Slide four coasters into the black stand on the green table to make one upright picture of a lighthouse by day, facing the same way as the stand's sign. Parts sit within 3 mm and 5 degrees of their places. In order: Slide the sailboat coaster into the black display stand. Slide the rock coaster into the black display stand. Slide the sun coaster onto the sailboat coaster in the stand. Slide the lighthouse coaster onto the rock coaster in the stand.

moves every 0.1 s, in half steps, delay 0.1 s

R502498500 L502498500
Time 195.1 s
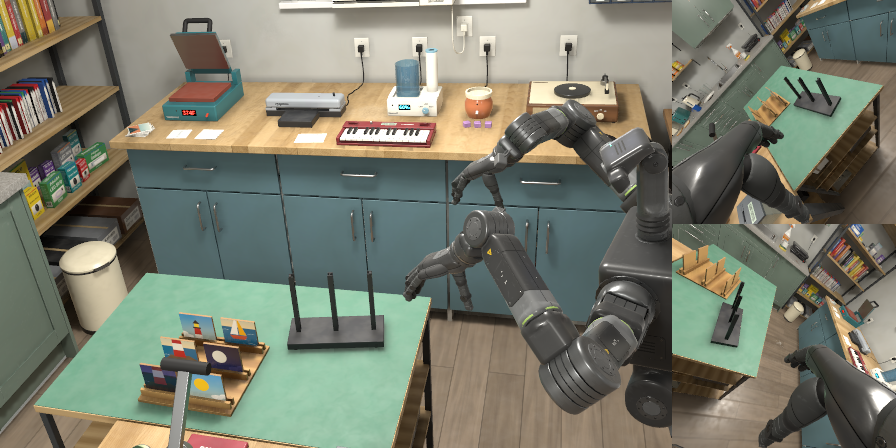C530 R560713634500600500416500554096t515488623i521606624m504606625r487607622l472604602e628687681 L526718549500600500584500446096t515512623i521394624m504394625r487393622l472396602e570699467

L491500494503498496500
L472504486508496491500
L448512473515492487500
L428516463520490482500
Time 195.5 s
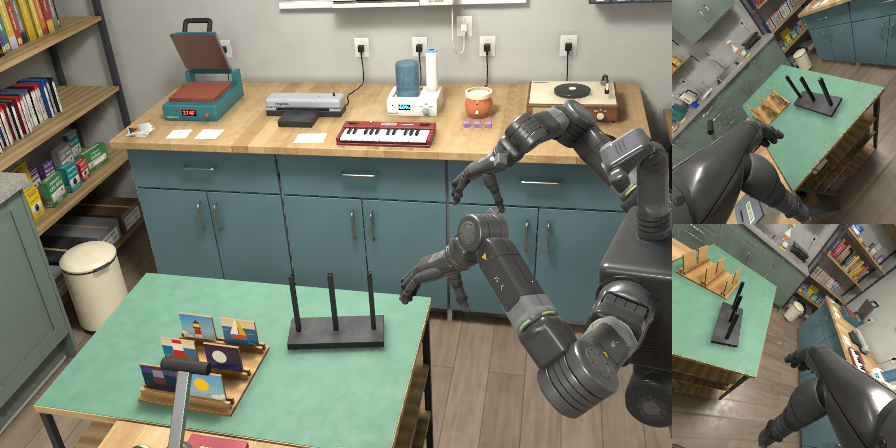C530 R560713634500600500416500554096t515488623i521606624m504606625r487607622l472604602e628687681 L522719546505600505586498448096t515512623i521394624m504394625r487393622l472396602e569703466

L416520454525488479500
L412520453525486477500
R504498503 L412522453525486477500
L414520453525486477500
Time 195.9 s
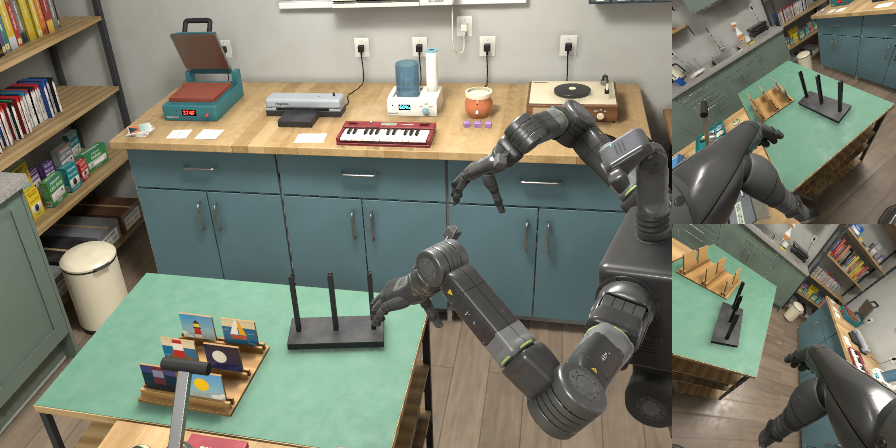C530 R560713634500600500416500554096t515488623i521606624m504606625r487607622l472604602e628687681 L505723538519595523589493455096t515512623i521394624m504394625r487393622l472396602e565712465

L414522453525486477500
L412522451525486477500
L412522451525486477500
L412520451525486477500
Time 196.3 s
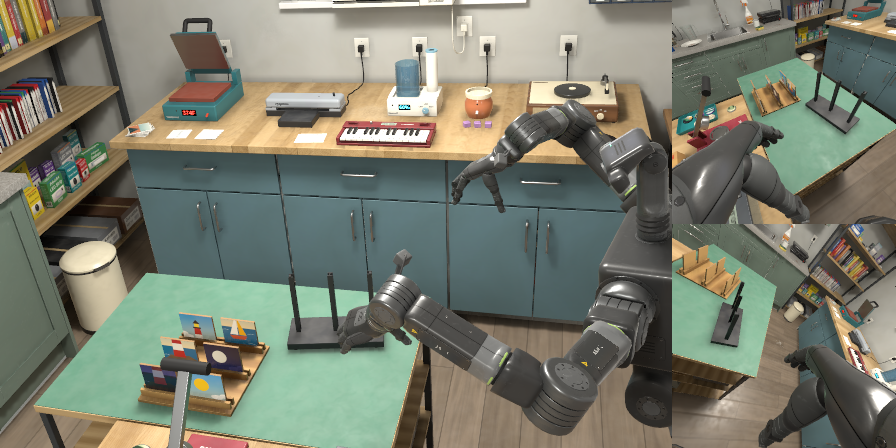C530 R560713634500600500416500554096t515488623i521606624m504606625r487607622l472604602e628687681 L488728529532586541591485461096t515512623i521394624m504394625r487393622l472396602e562709469

L416520454525486479500
L417520456525486479500
L429518461520488482500
L445512470515490485500
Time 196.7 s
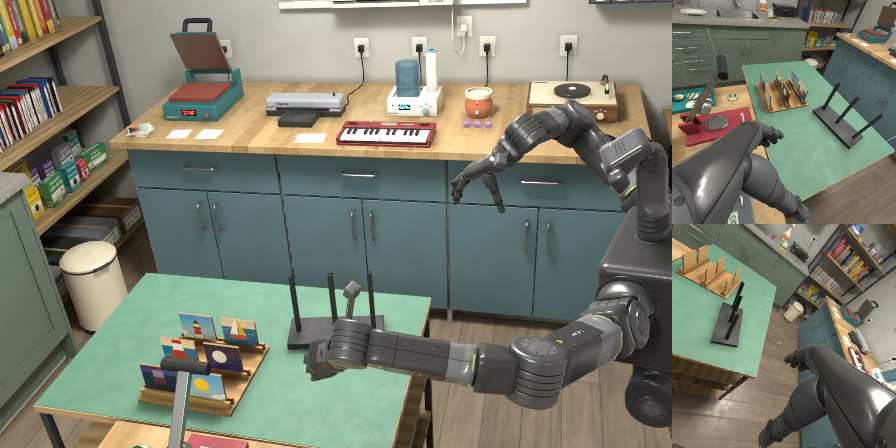C530 R560713634500600500416500554096t515488623i521606624m504606625r487607622l472604602e628687681 L472732521540572556591477465096t515512623i521394624m504394625r487393622l472396602e552704480

L467506481510492492500e459518540
L486502491507496495500e475520523
L497500495e490514510
Le494504507
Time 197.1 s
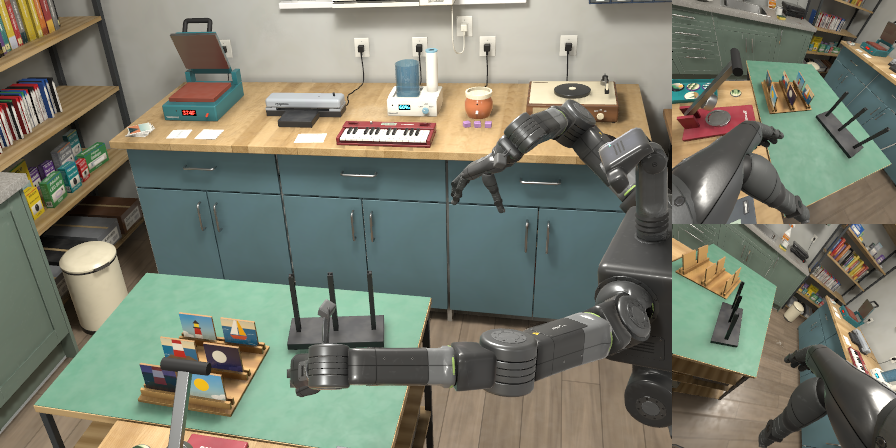C530 R560713634500600500416500554096t515488623i521606624m504606625r487607622l472604602e628687681 L468733519541567562591475467096t515512623i521394624m504394625r487393622l472396602e546707486

hold
hold
hold
hold
L506494501
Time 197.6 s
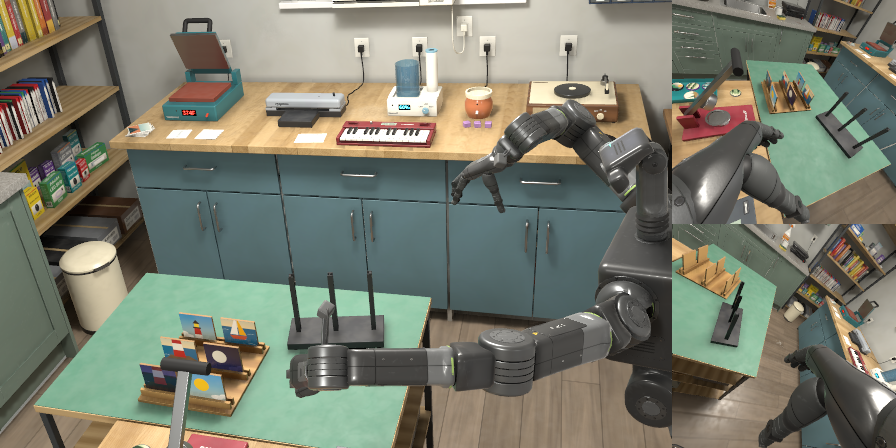C530 R560713634501600500416501554096t515488623i521606624m504606625r487607622l472604602e628687681 L467733519541567561591475467096t515512623i521394624m504394625r487393622l472396602e546707486

L508494502
hold
hold
hold
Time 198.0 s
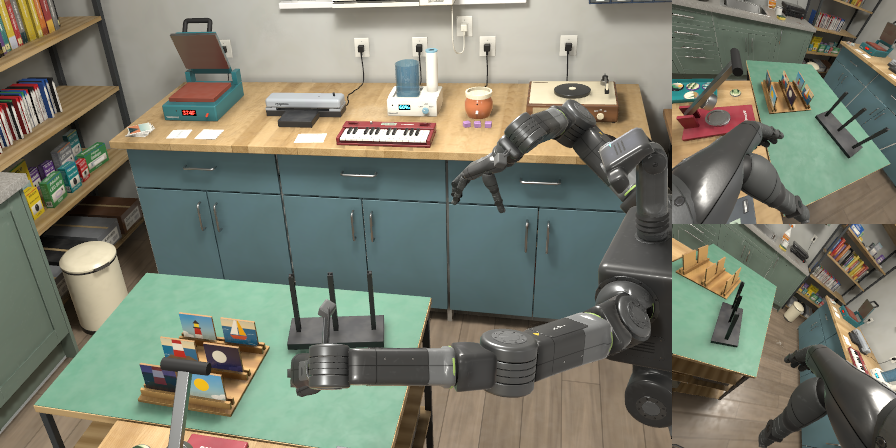C530 R560713634501600500416501554096t515488623i521606624m504606625r487607622l472604602e628687681 L468732519541567561591475467096t515512623i521394624m504394625r487393622l472396602e546707485

hold
Ri501500500r500495501 L504496501
Rm501500500r500472499l501485506
Ri502500500m502500500r501440477l505454502
Rr502442452l507437477
Rr505467448l506454454
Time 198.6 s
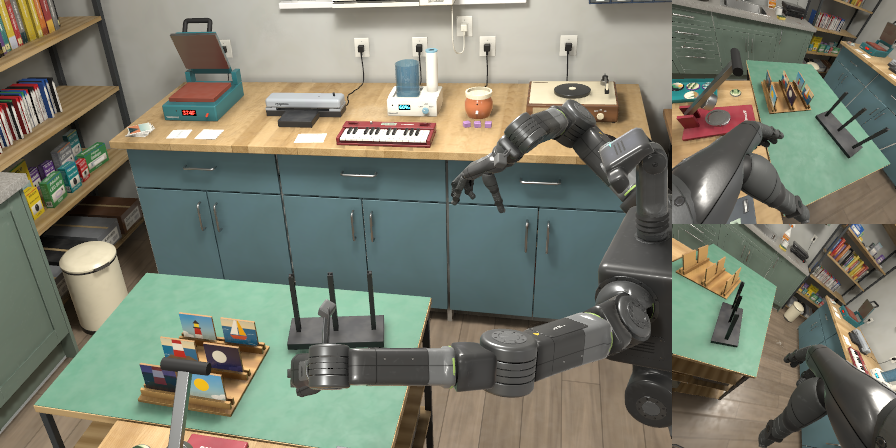C530 R560713634501600500416501554096t515488623i523605624m506606625r488547599l474556603e628687681 L468732519541567561591475467096t515512623i521394624m504394625r487393622l472396602e546707485

Rr502493468l504483460
Rr500500489l500499479
Rr500500497l501500496
R504496501l501500496 L504494501
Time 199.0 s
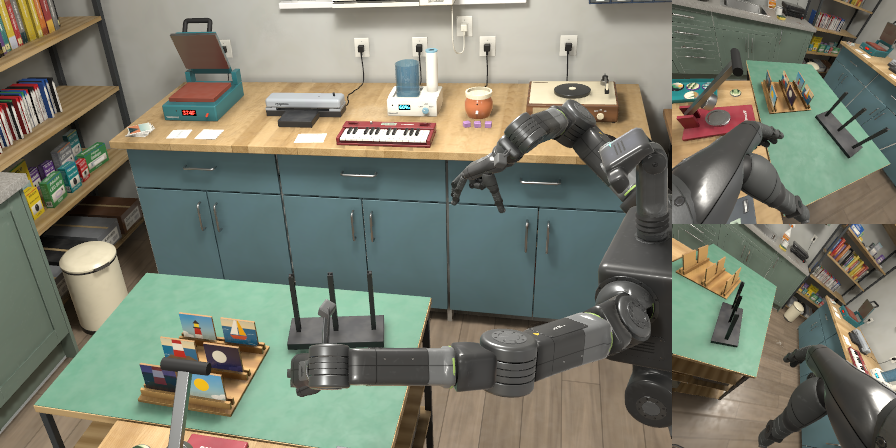C530 R560713634501600500416501554096t515488623i523606624m506606625r490540567l478538562e628687681 L468732519541567561591475467096t515512623i521394624m504394625r487393622l472396602e546707485

R504488499l501500498e498492498 L504486499e500494500
R506474499e501482494 L506472499e502482500
R506458499l500500499e504468493 L506456499e502466502
R506450499500500502500e506458491 L508450500500500502500e500456508
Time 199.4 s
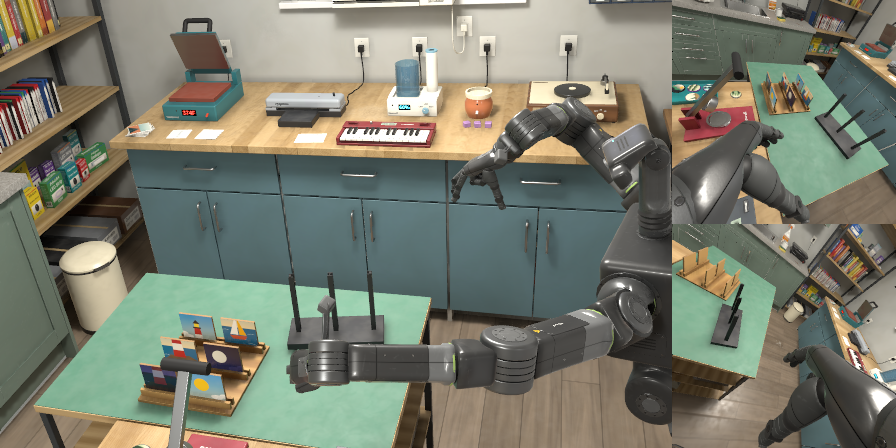C530 R560709634500600500416500554096t515488623i523606624m506606625r490540566l479539560e628684681 L468728518541567561591475467096t515512623i521394624m504394625r487393622l472396602e547703486

R504440499e507450487 L506438501e497450514
R504444501e505452487 L504442501e496452518
R502446502e502454488 L502444502e494454519
R502450502e504452491 L502448502e494454517
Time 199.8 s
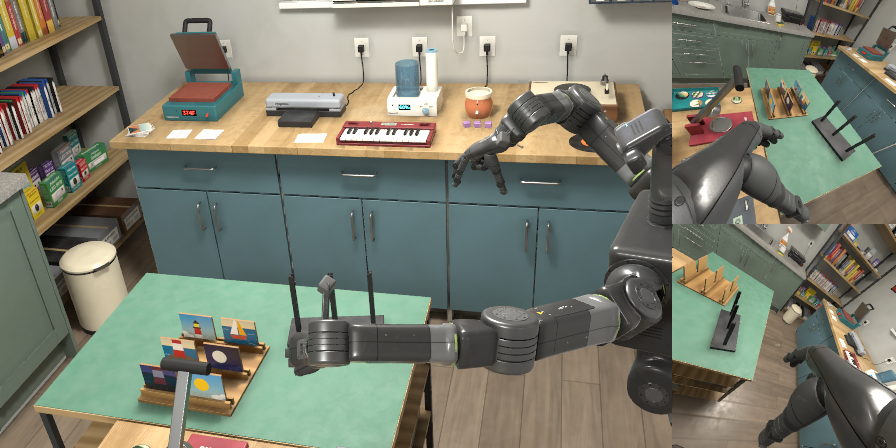C530 R561698634500600500416500554096t515488623i523606624m506606625r490540566l479539559e630675679 L468717518540568562591475467096t515512623i521394624m504394625r487393622l472396602e546694488

R502448500e504450491 L504448501e495454515
R504450501e504450491 L504448501e495454515
R504450501e504450491 L504448501e494454517
R502452502e502452492 L504450503e494456517
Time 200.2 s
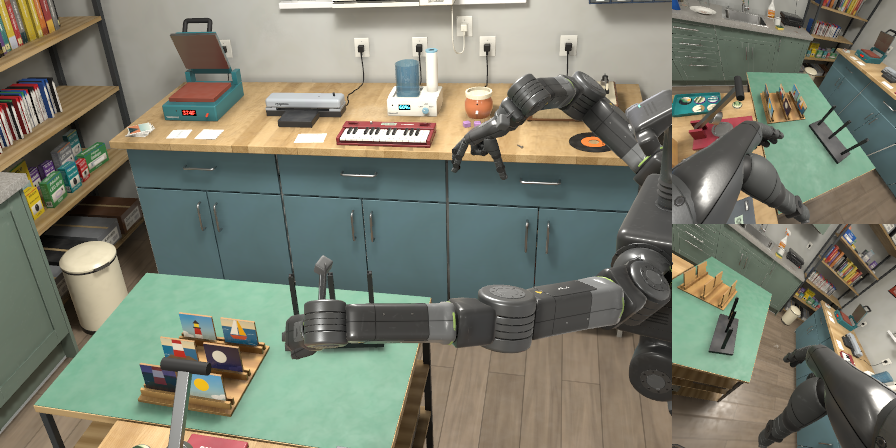C530 R560687634500600500416500554096t515488623i523606624m506606625r490540566l479539559e631665678 L468706518540568562591475467096t515512623i521394624m504394625r487393622l472396602e546684491

R502454502500500500500e502454492 L504452503e494458517
R502454500e500456492 L504454503e494462517
R504458501e499458494 L504458501e495464515
R504458501e499460496 L504458501e492466517
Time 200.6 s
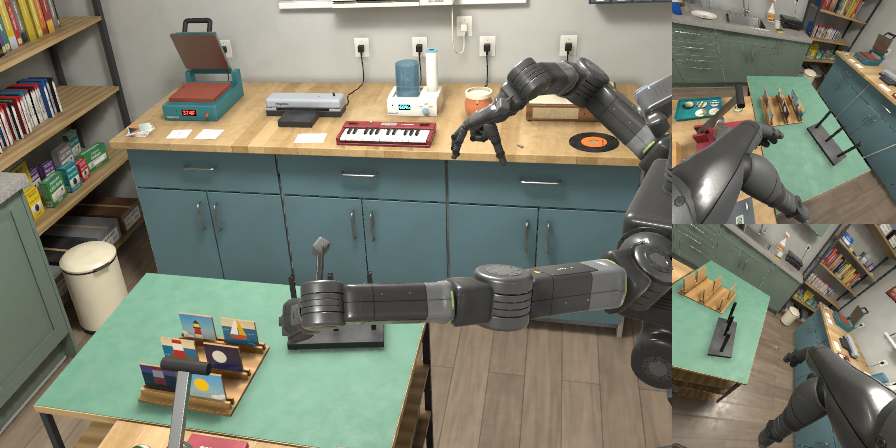C530 R560680634500600500416500554096t515488623i523606624m506606625r490540566l479539559e632657677 L468699518541568561591475467096t515512623i521394624m504394625r487393622l472396602e545677494

R504458503500500500500e499458496 L504456501e493464515
R502454502e499456496 L505456503e492462519
R502460502e497460495 L505460503e492466517
R502464500e496464497 L506462501e496468511
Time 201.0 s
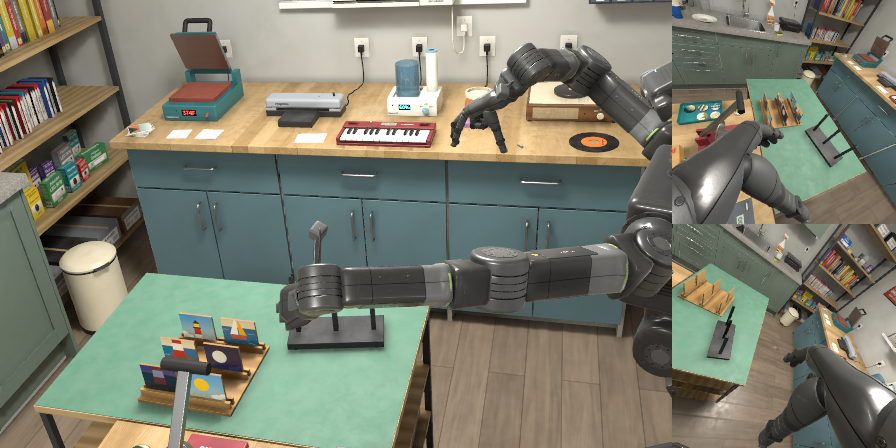C530 R560672634500600500416500554096t515488623i523606624m506606625r490540566l479539559e632649677 L468691518541568561591475467096t515512623i521394624m504394625r487393622l472396602e544669497

R504474501e496470501 L506472501500500498500e501472494
R504484501e496480501 L506484501e504480491
L504492501500500500500e503492495
Le500506500
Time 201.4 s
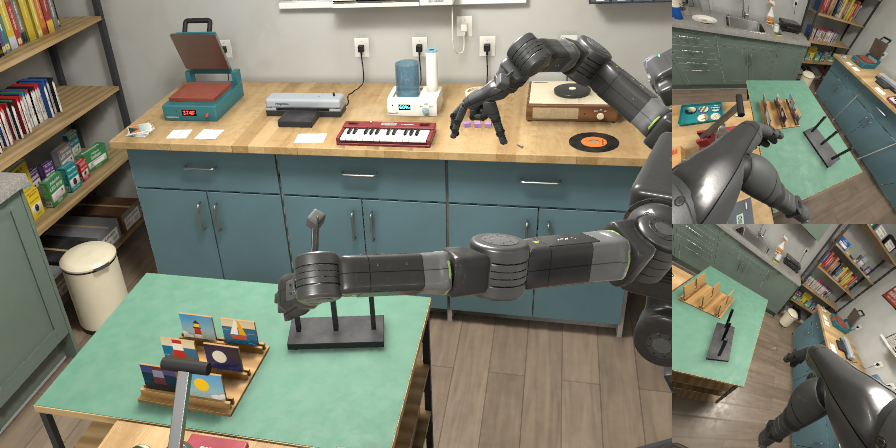C530 R560669634500600500416500554096t515488623i523606624m506606625r490540566l479539559e632645677 L468688518541567561591474467096t515512623i521394624m504394625r487393622l472396602e544665496

L506496501
hold
hold
hold
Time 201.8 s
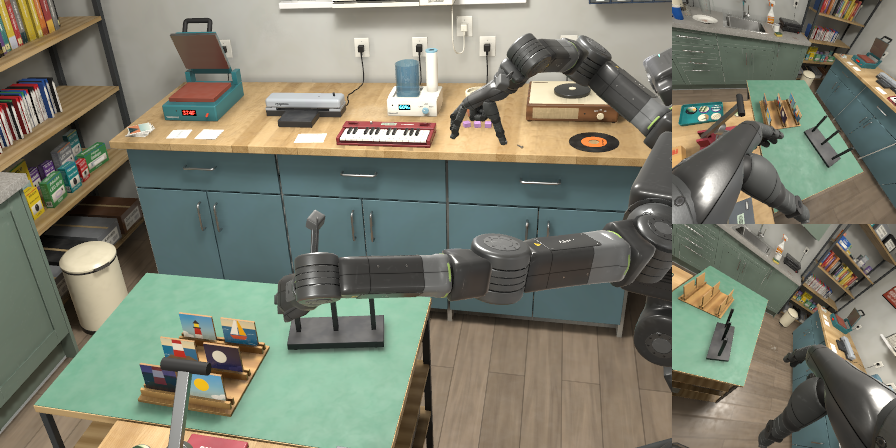C530 R560669634500600500416500554096t515488623i523606624m506606625r490540566l479539559e632645677 L468688518541567561591475467096t515512623i521394624m504394625r487393622l472396602e544666496

R502498498496500499500
R502502492492500500500
R501506486483500503500e501506504
R503508478477500503500e507506508
R504508472466502505500e508512512
